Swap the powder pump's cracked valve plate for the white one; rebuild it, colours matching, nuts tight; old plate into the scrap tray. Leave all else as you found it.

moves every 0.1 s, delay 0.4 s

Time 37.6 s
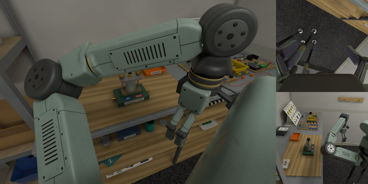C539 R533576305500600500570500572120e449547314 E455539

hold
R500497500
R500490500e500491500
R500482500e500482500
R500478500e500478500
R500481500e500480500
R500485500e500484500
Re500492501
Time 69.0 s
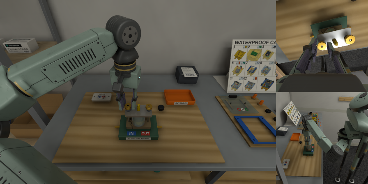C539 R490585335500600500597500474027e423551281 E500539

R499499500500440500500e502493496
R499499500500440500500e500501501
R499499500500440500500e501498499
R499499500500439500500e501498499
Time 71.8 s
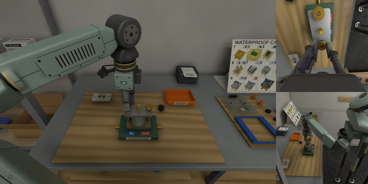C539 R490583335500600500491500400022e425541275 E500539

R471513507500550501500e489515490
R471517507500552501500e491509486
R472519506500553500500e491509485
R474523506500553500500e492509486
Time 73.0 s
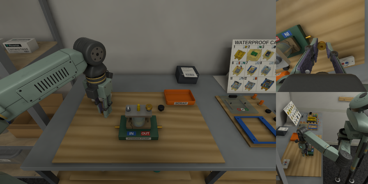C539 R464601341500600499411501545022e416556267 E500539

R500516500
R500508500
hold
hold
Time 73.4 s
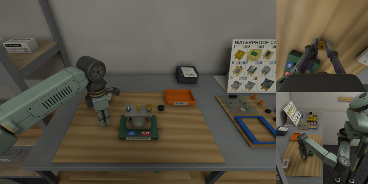C539 R462614341500600500458500591022e413568267 E500539

R500501500500500500511
hold
hold
hold
hold
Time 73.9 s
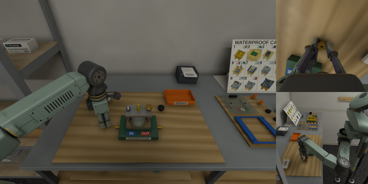C539 R462617341500600500462500592022e413570267 E500539

hold
R500495500500501500500
R500487500500502500500e502488500
R501476500500513500500e504474498
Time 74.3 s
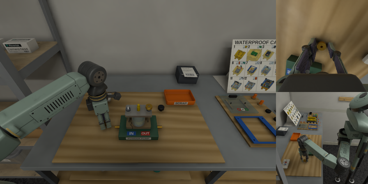C539 R462618341500600500462500592033e413570267 E500539

R502465500500532500500e506467498
R505459499500546500500e507471501
R510457499500551500500e507479506
R516459498500552500500e509477507
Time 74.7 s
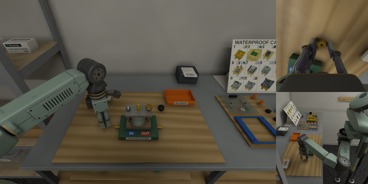C539 R463614341500600500465500594033e413568267 E500539

R521461497500552500500e510480511
R526465497500552500500e510489518
R532470496500553500500e512485518
R537477495500552500500e513488522
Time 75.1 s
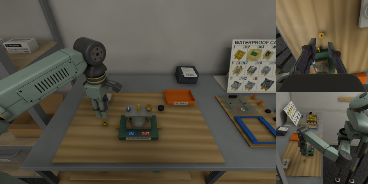C539 R466596341500600500530500595033e416557267 E500539

R540482494500551500500e513498529
R541486495499552500500e515494527
R542489495499552500500e517491526
R543491494500551500500e518499532
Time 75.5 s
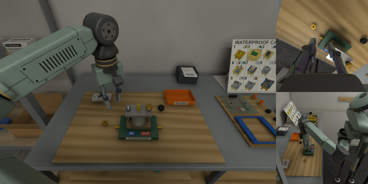C539 R478582339500600501588500547033e420549273 E500539

R543495494500550500500e519509537
R536501495500544500500e518512534
R525507497499533499500e512513524
R513507498499521499500
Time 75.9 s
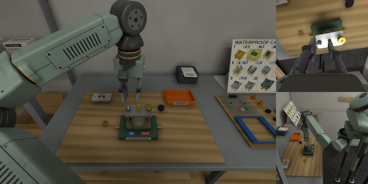C539 R496576337500600500596500472033e427546285 E500539

R505505499
R501501500501502500500
hold
hold
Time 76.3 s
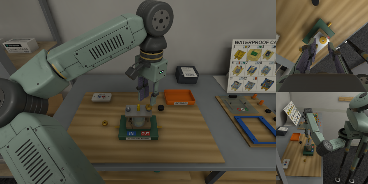C539 R509577335500600500565500424033e434550298 E500539

R500509500
R500516500
R500518500
R500515500500500500481
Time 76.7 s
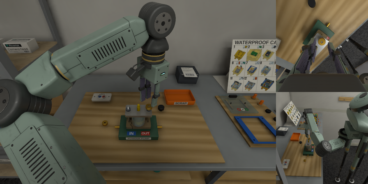C539 R510578335500600500561500421033e434551300 E500539

R500509500
hold
hold
R500500500
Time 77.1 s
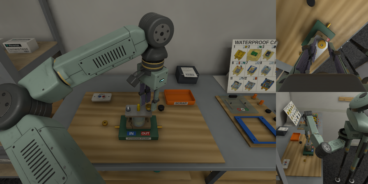C539 R510584335500600500561500421033e433554300 E500539

hold
hold
hold
hold
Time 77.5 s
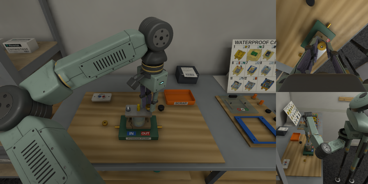C539 R510585335500600500561500421023e433556300 E500539

R500500500500475500500
R500500500500450500500e498474484
R500500500500440500500
R500500500500439500500e501467478
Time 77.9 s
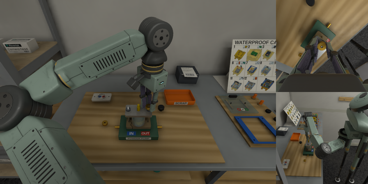C539 R510585335500600500561500421022e433556300 E500539

R500500499500438500500e502478485
R500500499500439500500e500494495
R500500499500439500500e500497498
R501500499500441500500e500497499
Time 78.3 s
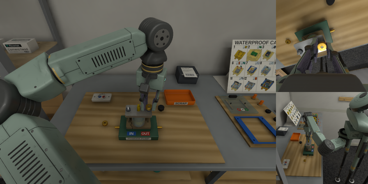C539 R510586335500600500597500477022e432548295 E500539

R501500500500440500500e500500500
R501500500500440500500e499503502
R501500500500441500500e500500500
R501500500500440500500e500499499
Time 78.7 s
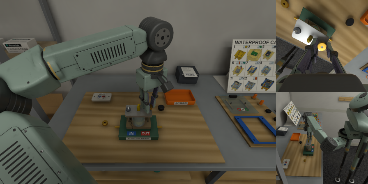C539 R510585335500600500579500562022e433542291 E500539

R501500500501439500500e499502501
R501500500501440500500e499502501
R501500500500441500500e500497498
R501500501500439500500e500498498
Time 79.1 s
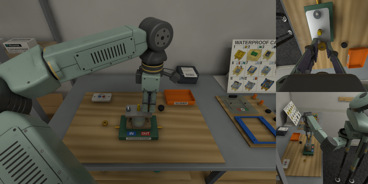C539 R510585335500600500503500600022e433541291 E500539

R501500501501439500500e500502501
R500500501501440500500e499502501
R500500501500441500500e500502502
R500500501500439500500e500498499
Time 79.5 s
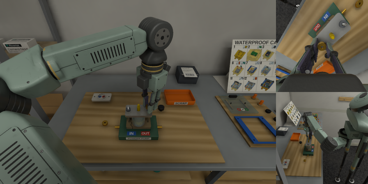C539 R510585335500600499424500565022e433541291 E500539

R500500501501440500500e500499499
R500500501500441501500e500500500
R500500501500440500500e500501501
R500500500500443500510e500499499
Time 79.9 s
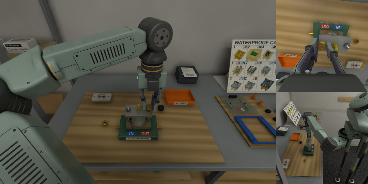C539 R510585335500600499402500481022e433542291 E500539

R499499500500465500508
R499498500500490500500
R500496500500523500500e499512509
R501495500500548500500e499525519
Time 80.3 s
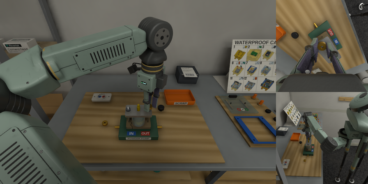C539 R510585335500600500451500413022e433542291 E500539

R500495501500558500500e500528520
R500495500500560501500e501514511
R500497500500561501500e501502503
R500499500500561500500e500496498
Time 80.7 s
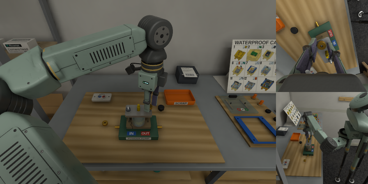C539 R510584335501600500449500414030e433543292 E500539

R500500500500560500500e500500500
R500500500500560500500e500501501
R500500500500560500500e500500500
R500500500500560500500e499497497
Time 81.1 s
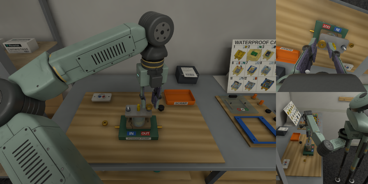C539 R510582335500600500401500485030e433549297 E500539

R500500500500560500500e500501500
R500500500500561500500e500502501
R500500501500560500500e500500500
R500500500500560500500e500496498
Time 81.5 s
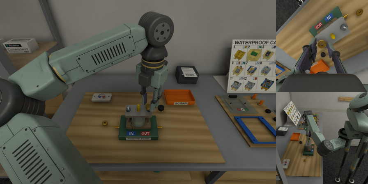C539 R510582335500600500426500567030e433549297 E500539

R500500500500560500500e500500500
R500500500500560500500e500502501
R501500500500560500500e500500500
R501500500500560500500e500502501
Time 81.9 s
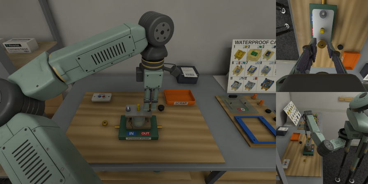C539 R510582335500600500506500600030e433549297 E500539

R500502500500560500500e500502501
R500504500500559500500e499501499
R500506499500560500500e499499498
R500506499500557500484e499507503
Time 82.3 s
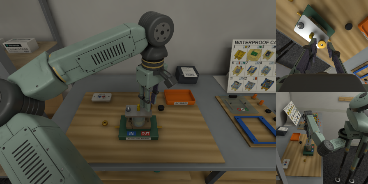C539 R510582335500600500582500557030e433549297 E500539

R500505500500537500500e500509505
R500503501500509500500
R500501500500477500500
R500501500500453500500
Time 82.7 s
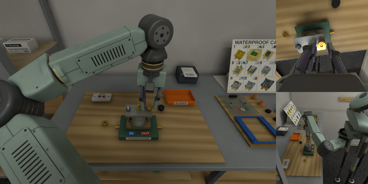C539 R510584335500600500596500473030e432550296 E500539

R500501500500442500500e502468480
R500501500500440500500e502479487
R500500500500439500500e501491494
R500500500500441500500e501499500
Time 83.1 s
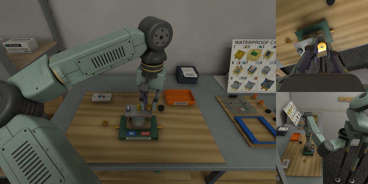C539 R510585335500600500597500476023e432550296 E500539

R501501500500440500500e500499500
R501501500500439500500e500501501
R500501500500440500500e500499499
R500501500500439499500e500500499
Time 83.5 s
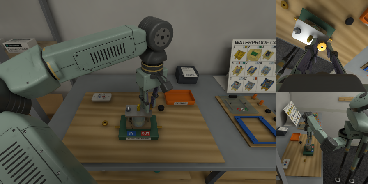C539 R510585335500600500580500560022e433542291 E500539

R500501500500440500500e500499499
R500500500500440500500e500501501
R500501500500440500500e499504502
R500501500500439500500e500500500
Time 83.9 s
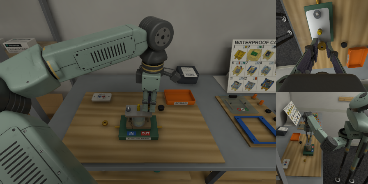C539 R510585335500600500503500600022e433541291 E500539

R500501500500439500500e500499499
R500501500500439500500e500500500
R500501500500440500500e499502501
R500500500500439500500e499503502
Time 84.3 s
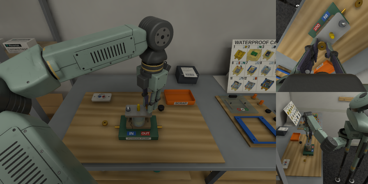C539 R510585335500600500425500566022e433541291 E500539

R500500500500439500500e500499499
R500500500500439500500e500498498
R500501500500439500500e500499499
R500501500500443500500e500500500
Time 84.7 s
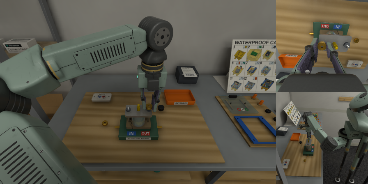C539 R510585335500600500401500483022e433541291 E500539

R500501500500464500500e500501500
R500501500500487500500
hold
hold
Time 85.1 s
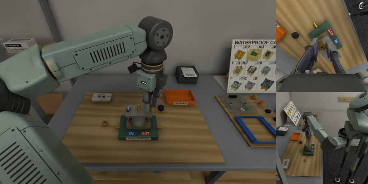C539 R510585335500600500452500412022e433541291 E500539

R500500500500501500510
R500499500500505500507
R500497500500525500500
R500495500500547500500e499524518
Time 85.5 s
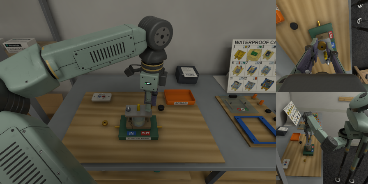C539 R510585335500600500472500404022e433541290 E500539

R500494500500559500500e500527520
R500495500500559500500e501513510
R500497500501560501500e501499501
R500499500501561501500e501495498
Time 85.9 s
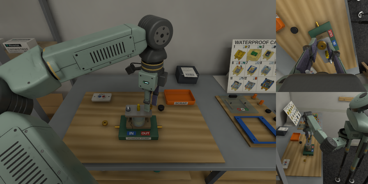C539 R510584335500600500448500414029e433543292 E500539

R500500500500559500500e500502501
R500500500499561500500e499503501
R500500501500560500500e500498499
R500500500500559500500e500497498
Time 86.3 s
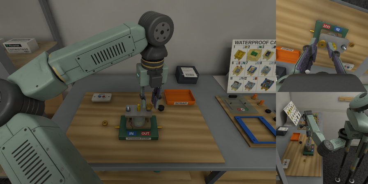C539 R510582335500600500401500485029e433549297 E500539

R500500500500561500500e500502501
R500500500500560500500e500502501
R500500500500561500500e500498499
R500500500500560500500e500497498
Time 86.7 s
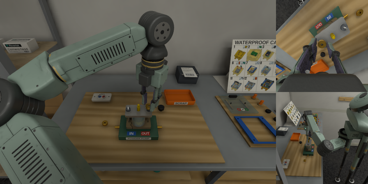C539 R510582335500600500427500568029e433549297 E500539

R500500500500559500500e500502501
R500500500500560500500e500502501
R500500500500561500500e500498499
R500501500500560500500e499498498
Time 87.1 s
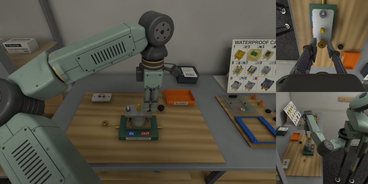C539 R510582335500600500507500600029e433549297 E500539

R500502500500560500500e500503502
R500504500500561500500e500504502
R500505500500561500500e499501499
R500506500500555500484e499507503
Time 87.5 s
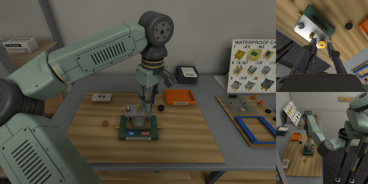C539 R510582335500600500582500558029e433549296 E500539

R500505500500535500500
R500503500500510500500
R500501500500478500500
R500500500500453500500
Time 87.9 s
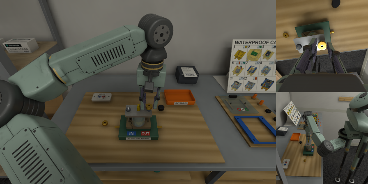C539 R510584335500600500596500474029e433550297 E500539

R500500500500442500500e502468479
R500500500500439500500e503474483
R500500500500440500500e502490494
R500500500500440500500e501496499
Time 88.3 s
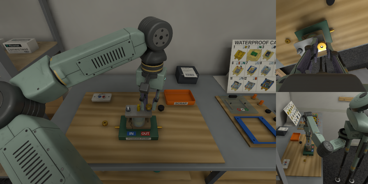C539 R510585335501600500597500475023e432551297 E500539

R500500500500440500500e500499500
R500500500500439500500e500503502
R500500500500439500500e500502501
R500500500500439500500e500500500
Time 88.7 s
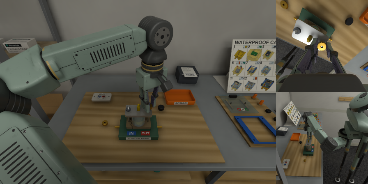C539 R510585335500600500580500559022e433542291 E500539

R500500500500440500500e500498499
R500500500500439500500e500500500
R500500500500441500500e500499499
R500500500500440500500e500500500
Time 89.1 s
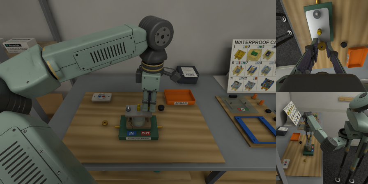C539 R510585335500600500504500600022e433541291 E500539

R500500500500440500500e499499499
R500500500500440500500e499500500
R501500500500439500500e498503501
R501500500500440500500e500500500
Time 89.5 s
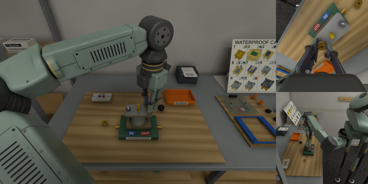C539 R510585335500600500424500565022e433541291 E500539

R500500500500441500500e500499499
R500500500501441500500e499501499
R500500500501439500500e499501500
R500500500500443500500e501495497
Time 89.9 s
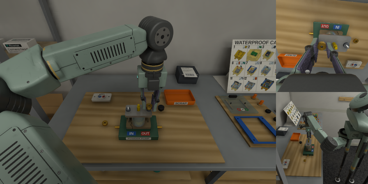C539 R510585335500600500402500481022e433541291 E500539

R500500500500464500500
R500500500500486500500
hold
hold
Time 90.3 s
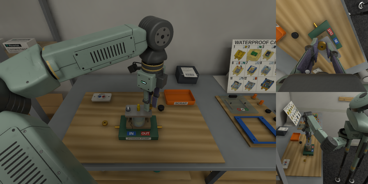C539 R510585335500600500451500413022e433541291 E500539

R500500500500500500510
R500499500500504500508
R500497500500525500500
R500495501500548500500
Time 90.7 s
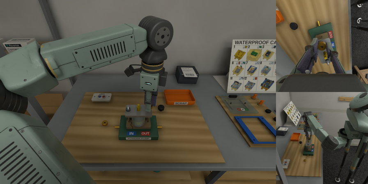C539 R510585335500600500471500404022e433539289 E500539

R500495501500558500500e499530521
R500495500500559500500e500521515
R500497500500559500500e501506505
R500498500500561500500e501501502
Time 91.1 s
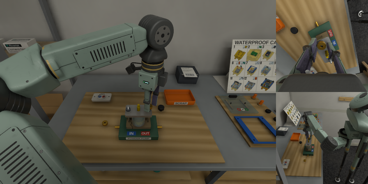C539 R510584335500600500448500415030e433541291 E500539

R500500500500560500500e500500500
R500500500500559500500e500496498
R500500500500560500500e499498498
R500500500500561500500e500503502
